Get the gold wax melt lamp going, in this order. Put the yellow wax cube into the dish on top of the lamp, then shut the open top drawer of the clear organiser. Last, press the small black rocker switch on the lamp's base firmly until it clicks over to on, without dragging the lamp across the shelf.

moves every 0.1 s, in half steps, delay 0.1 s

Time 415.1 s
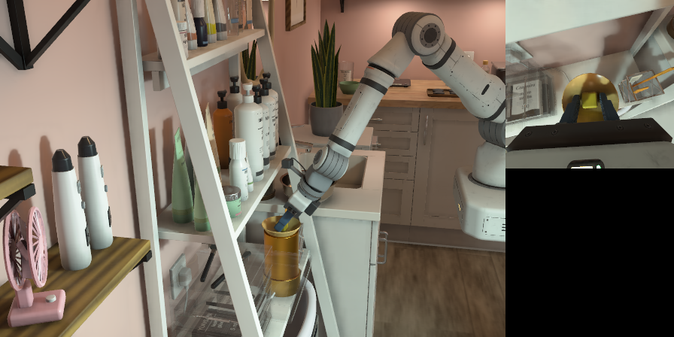C519 R514658572449583523541500591037e597534577

hold
R506490497
R515478492
R526462483
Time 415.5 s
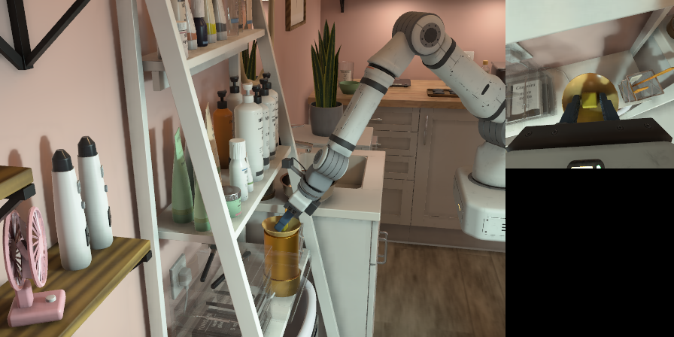C519 R514657572449583523541500591037e597534577

R533454472500498500492
R536466446502494500500
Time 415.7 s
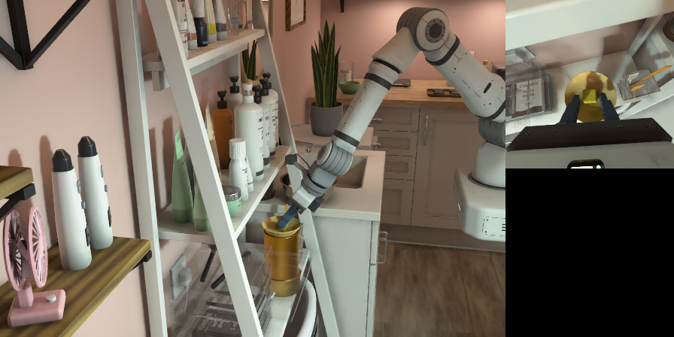C519 R517654571449583523541500591037e600531577

R535486419502492502484
R533498404502490502500
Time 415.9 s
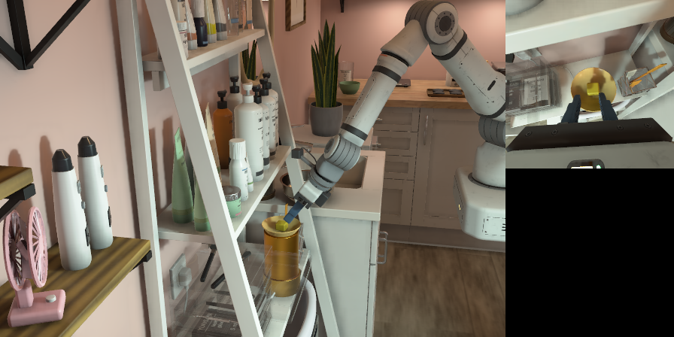C519 R521649565448582522539500592029e604527575

R533500400502490502493
R533500400500490504500
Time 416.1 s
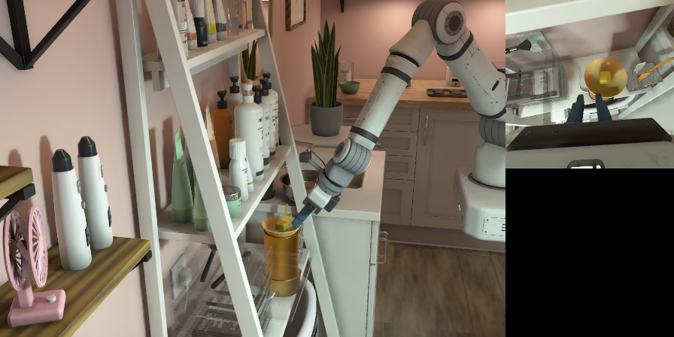C519 R524649555447582521536499593021e607527570

R532500398500490504494
R530500398500490504500
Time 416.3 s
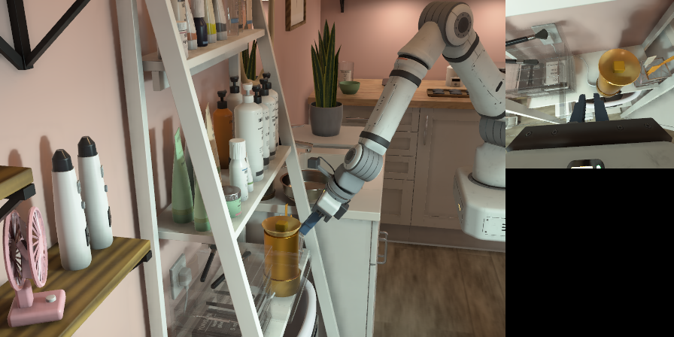C519 R529649542444581519532499595010e611529561

R531504400498490504493
R521516407498494504500
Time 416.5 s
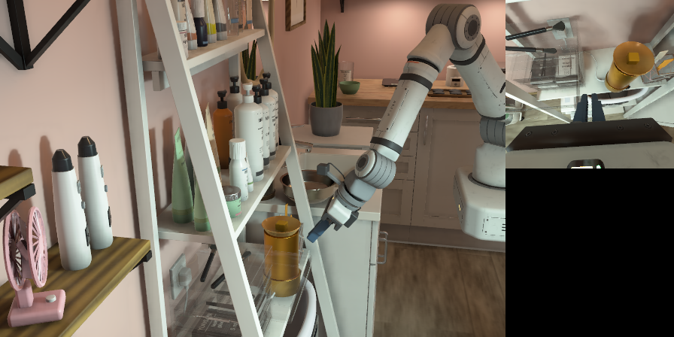C519 R531649533443580518529499596007e612529558

R511528420500498504500
R497544440500500504500
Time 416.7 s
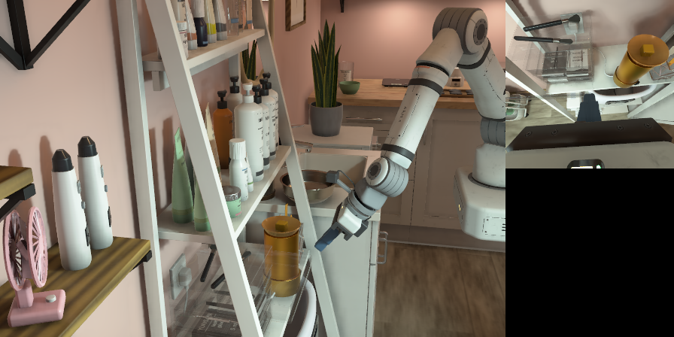C519 R534651521441579516527500596000e613534550

R489552459500502502500
R487546477500504502500
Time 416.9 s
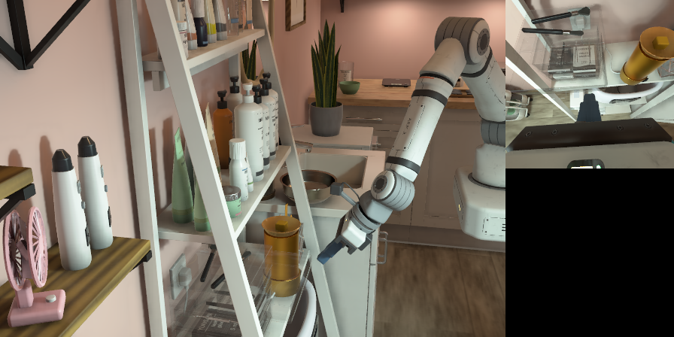C519 R534655516440578517527500596000e612537548

R488530487
R493514495
